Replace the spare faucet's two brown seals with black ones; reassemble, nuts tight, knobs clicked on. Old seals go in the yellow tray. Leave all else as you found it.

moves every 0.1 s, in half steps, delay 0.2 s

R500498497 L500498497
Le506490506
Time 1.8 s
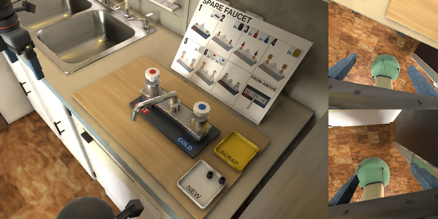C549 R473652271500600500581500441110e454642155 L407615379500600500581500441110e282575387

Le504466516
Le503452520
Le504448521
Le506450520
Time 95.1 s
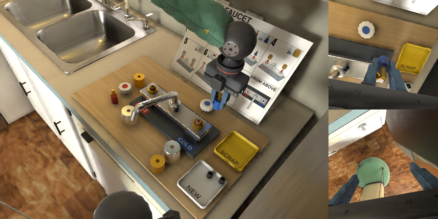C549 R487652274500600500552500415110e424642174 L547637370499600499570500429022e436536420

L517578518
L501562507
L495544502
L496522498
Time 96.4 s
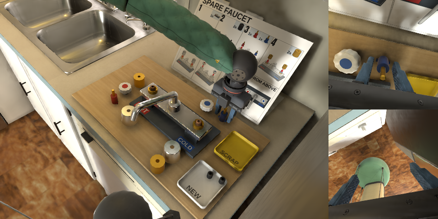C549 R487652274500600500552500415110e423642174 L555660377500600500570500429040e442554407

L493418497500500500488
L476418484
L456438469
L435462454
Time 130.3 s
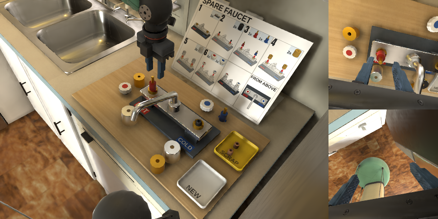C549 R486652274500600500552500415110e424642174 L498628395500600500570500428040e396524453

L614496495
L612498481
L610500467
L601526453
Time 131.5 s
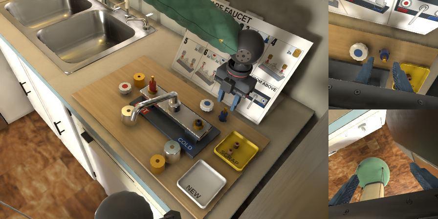C549 R487652274500600500552500415110e424642174 L555646377499600500570500428040e441543412

hold
L498508499
L498520499
L496534498
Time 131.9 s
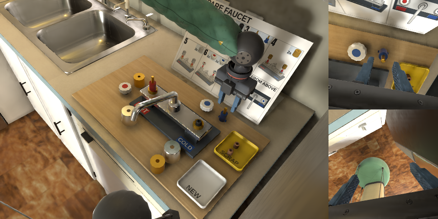C549 R486652274500600500552500415110e424643174 L555647377500600500569500428040e442544411

L496542500
L496542500
L496534500
L496522500
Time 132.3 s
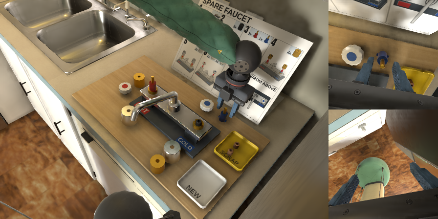C549 R487652274500600500552500415110e424643174 L555655376500600500570500428040e442550408

L497510501
hold
hold
L496496500500500500472
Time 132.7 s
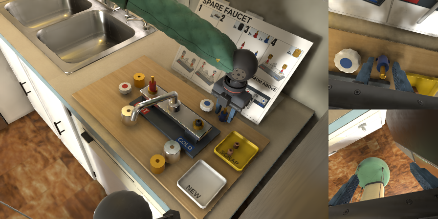C549 R487652274500600500552500415110e424642174 L555660377500600500570500428040e443552407

hold
hold
hold
hold
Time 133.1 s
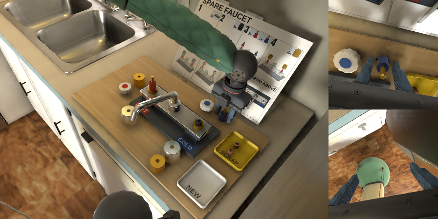C549 R487652274500600500552500415110e424643174 L555660376500600500569500428023e443552407

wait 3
L497490501
L496478500
L491450496
L481426488
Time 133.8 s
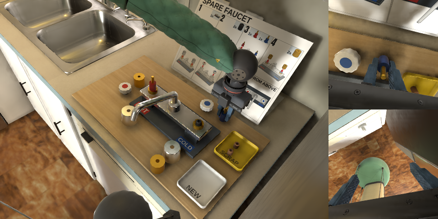C549 R487652274500600500552500415110e424643174 L555659376500600500569500428022e443552407

L459412473
L437416457
L425430446500500500500
L421452440e483464526
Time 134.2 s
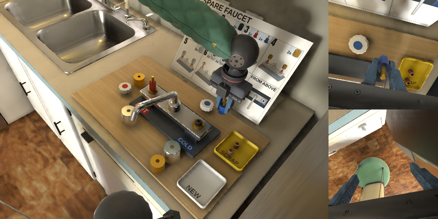C549 R487652274500600500552500415110e424642174 L549644372500600500570500428022e440543414

L427476446
L437490453
L460498471
L478500485
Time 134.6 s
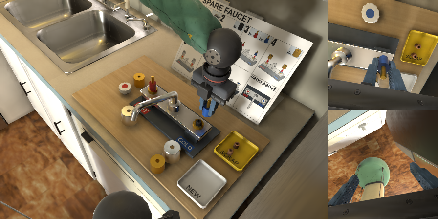C549 R487652274500600500552500415110e424642174 L533636361501600501570500428022e434532423

L490504494
L494508498
L497508501
L497506501
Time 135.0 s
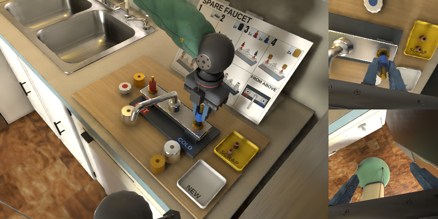C549 R487652274500600500552500415110e424642174 L530637357500600500570500428022e433532424

L496502500
hold
hold
hold
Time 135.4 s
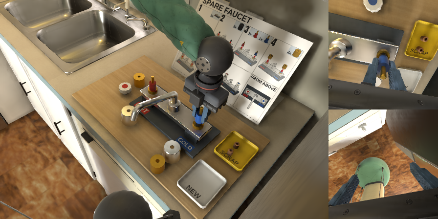C549 R487652274500600500552500415110e424642174 L530638357500600500570500428022e433533424

L497502501
L497508501
L497512501
L497512501
L497510501
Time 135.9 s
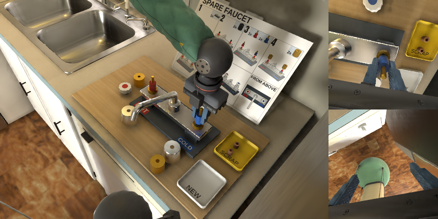C549 R487652274500600500552500415110e424642174 L530640358500600500570500428022e433534423

L497506501
L496502500
hold
hold
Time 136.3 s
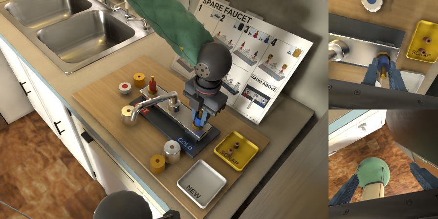C549 R487652274500600500552500415110e424642174 L530642358500600500570500428022e433536423

hold
L497498501
L497500501500500500518
hold
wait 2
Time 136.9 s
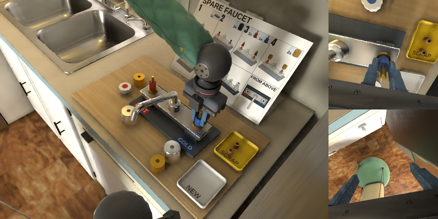C549 R487652274500600500552500415110e424642174 L530643358500600500570500428022e433536423

hold
L496492498
L493488495
L479490483
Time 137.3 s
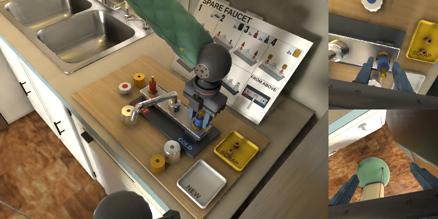C549 R487652274500600500552500415110e424642174 L530643358500600500570500428040e433536423

L459496468500500500520
L439498449
L427498436e500496500
L421502429
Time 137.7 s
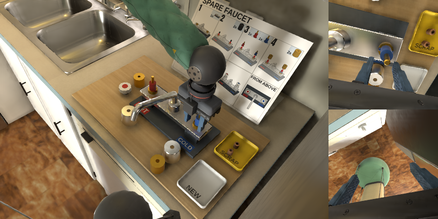C549 R487652274500600500552500415110e424642174 L522642351500600500570500428059e432535424

L424510432
L427530436
L433546442
L455538462
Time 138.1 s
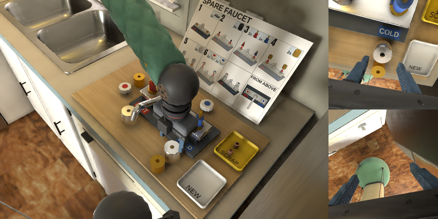C549 R487652274500600500552500415110e424642174 L506646336500600500570500428060e433536423

L473524481
L488508493
hold
hold
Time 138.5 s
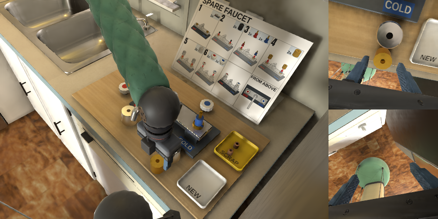C549 R487652274500600500552500415110e424642174 L499652330500600500570500428060e433540422

L497508503
L497522503
L497530501
L499532502
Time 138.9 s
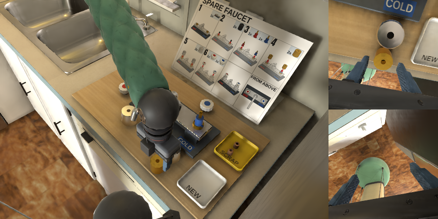C549 R487652274500600500552500415110e424642174 L499654330500600500570500428060e433541422

L497522501
L496512500
L497504501
hold
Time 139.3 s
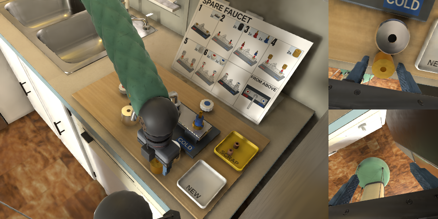C549 R487652274500600500552500415110e424642174 L499660330500600500570500428060e434546421

hold
L497496501500498500471
hold
hold
L496498500
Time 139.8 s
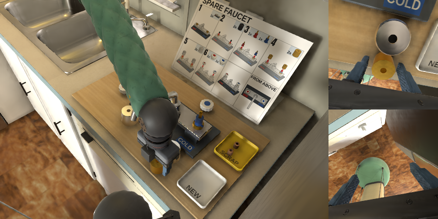C549 R487652274500600500552500415110e424642174 L499660330500600500570500429060e434546421

hold
hold
L498490499
L498478499500494500500e505488498
L497450501500456500500
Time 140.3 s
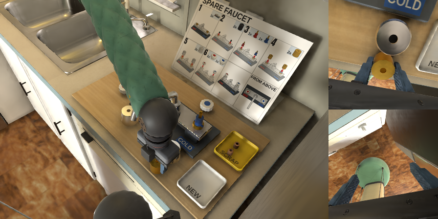C549 R487652274500600500552500415110e424642174 L499660330500600500570500429042e433546421

L497426501500414500500
L500410504501396498500
L505406509501394498500
L524404525500392500500e489470517
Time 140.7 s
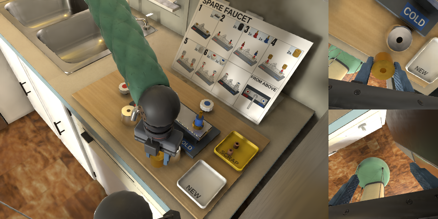C549 R487652274500600500552500415110e424642174 L500649331500600500594500465042e432542423

L545406542498392499500
L564416556498392499500
L569436565500394500500
L570460567500394500500e503496497
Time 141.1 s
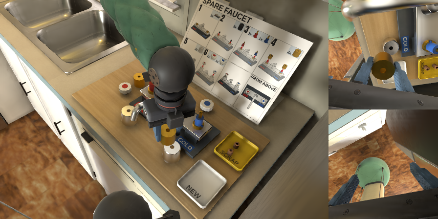C549 R487652274500600500552500415110e424642174 L507628337500600500589500545042e429535428

L572478568501392498500e507504492
L561492557501394498500e512512487
L551494549501392498500e515514484
L532496532500392500500e509514489
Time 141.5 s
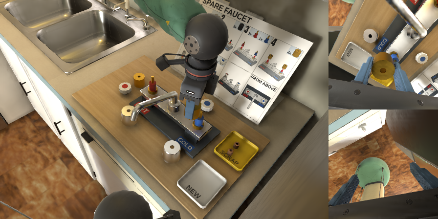C549 R487652274500600500552500415110e424642174 L525622353500600500519500598042e428534429

L511500515500394500500
L502510505501392498500
L497524501501392498500
L497540501500392500500
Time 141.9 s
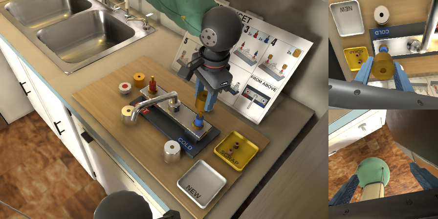C549 R487652274500600500552500415110e423642174 L530622357500600500450500587042e429535428

L497550501500394500500
L496548500500392500500e506540485
L496536500500400500500e505532487
L497518501500438500500
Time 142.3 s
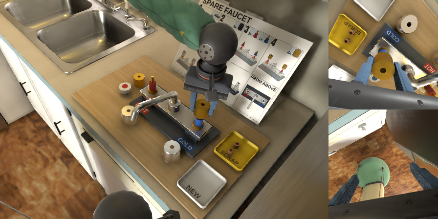C549 R487652274500600500552500415110e423642174 L530632357500600500403500523042e428543427

L497506501500478500500
hold
hold
hold
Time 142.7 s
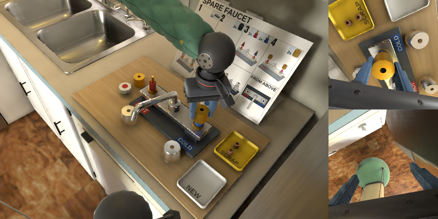C549 R487652274500600500552500415110e424642174 L530636358500600500401500485042e428547426

L496504498
L496512498
L496520500
L497522501
L497518501
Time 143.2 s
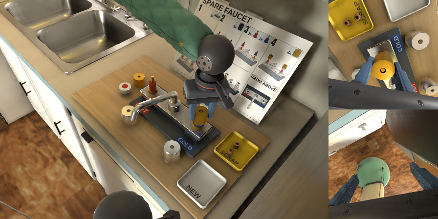C549 R487652274500600500552500415110e424642174 L530638357500600500401500485042e429548425

L497510501
hold
hold
L496498498500546500500
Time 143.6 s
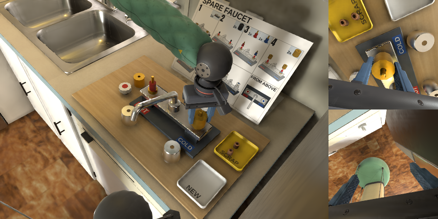C549 R487652274500600500552500415110e424642174 L530643358500600500401500486042e429550425

L496498498500592500500
L496498498500606500500
L496498498500608500500e513490490
L498498499500610500500
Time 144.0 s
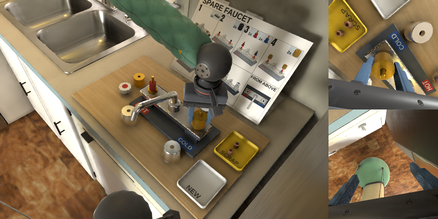C549 R487652274500600500552500415110e424642174 L530643358500600500404500529042e429549424

L498498499500610500500
L498498499500610500500
L498498499500612500500
L498498499500610500500e513492488
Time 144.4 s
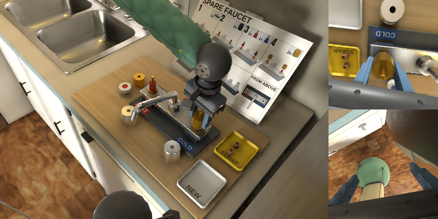C549 R487652274500600500552500415110e424642174 L530643358500600500447500585042e430546424

L498498499500608500500
L499498497500608500500
L499498497500608500500
L497498497500608500500
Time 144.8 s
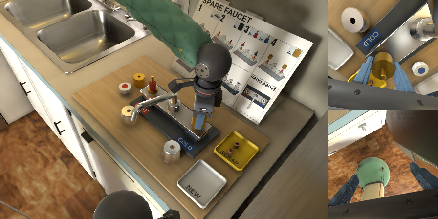C549 R487652274500600500552500415110e424642174 L530643358500600500528500596042e431543424

L497498497500610500500
L497498497500612500500
L497498497500610500500e511496489
L497498497500608500500
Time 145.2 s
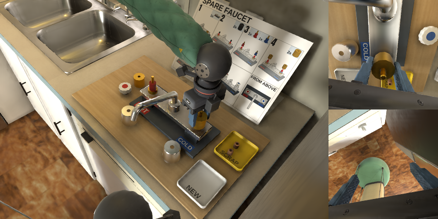C549 R487652274500600500552500415110e424642174 L530643358500600500594500535042e432541424

L497498497500612500500
L497498497500610500500
L497498497500610500500
L495498496500610500500
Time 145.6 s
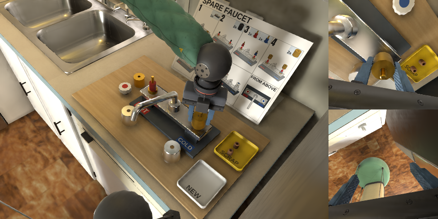C549 R487652274500600500552500415110e423642174 L530643358500600500594500465042e432540423

L495498496500610500500e511496489
L495500496500602500510
L495500496500568500500
L494498498500526500500
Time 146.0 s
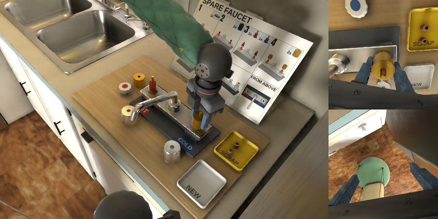C549 R487652274500600500552500415110e424642174 L530643358500600500537500407042e433538423

L497496501
L499496502500496500500
L497498501500458500500
L497498501500416500500
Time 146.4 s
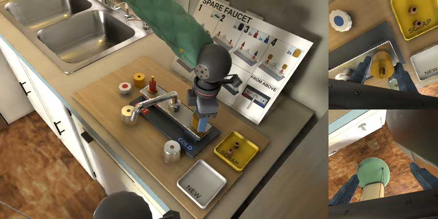C549 R487652274500600500552500415110e424643174 L530643357500600500507500400052e433538423

L497496501501394498500
L496496500501390498500
L496496500500390500500
L496498500500390500500e506510491
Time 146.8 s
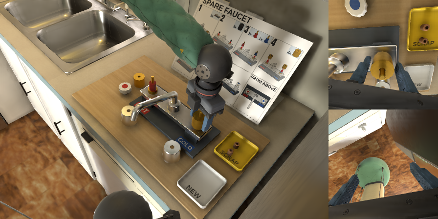C549 R487652274500600500552500415110e424643174 L530643357500600500556500417052e433539423

L497498501500390500500
L497496501498388499500
L496498500498392499500
L496498500501390498500
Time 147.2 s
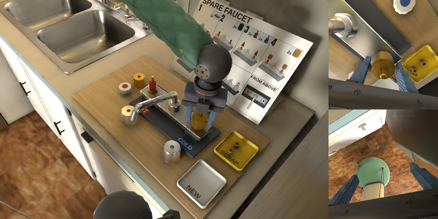C549 R487652274500600500552500415110e424642174 L530643357500600500599500486052e433540423

L497496501501392498500
L497496501500390500500e506512491
L497496501500390500500
L497496501500390500500
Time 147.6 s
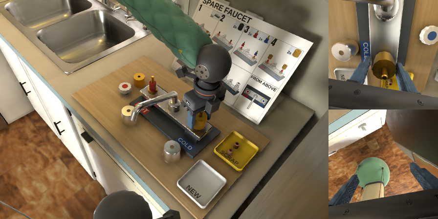C549 R487652274500600500552500415110e424642174 L530643357500600500578500563052e431542424

L496498500500390500500
L496498500500390500500
L497498501500392500500
L497496501501390498500e503516493
